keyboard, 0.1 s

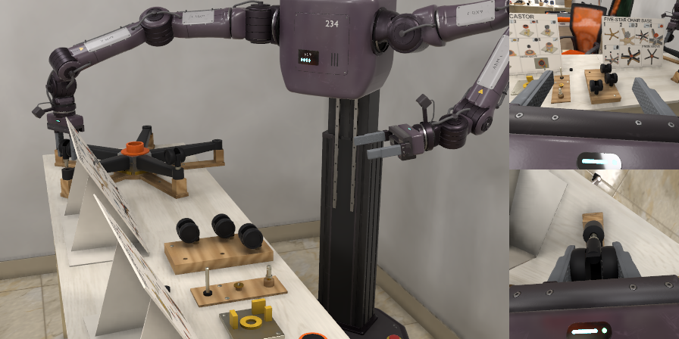R -556 603 2002, 0 100 1, -81 0 58, 50. L 256 455 1561, -98 15 -12, -12 2 99, 110. Base. Camera 735, 0 31 95, 100 0 0

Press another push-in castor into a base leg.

R> f2 x12
